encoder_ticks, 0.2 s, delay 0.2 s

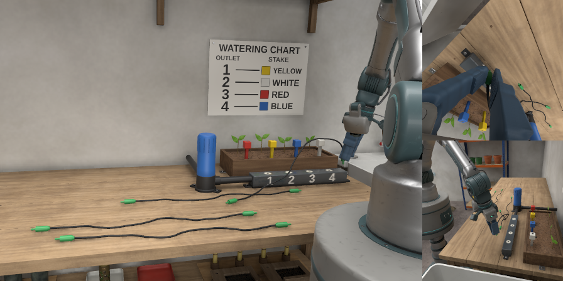R joints 29 44 90 18 43 -79, 603 -261 110, 16 15 -97, -60 80 3, 11. Torso joints 233. Base. Camera -401 451 405, 94 -25 -22, -25 -97 3
2382,2546,3073,2256,2542,1148,11,233,0,0,2048

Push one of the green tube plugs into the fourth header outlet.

2378,2583,3025,2371,2522,1121,0,233,0,0,2048
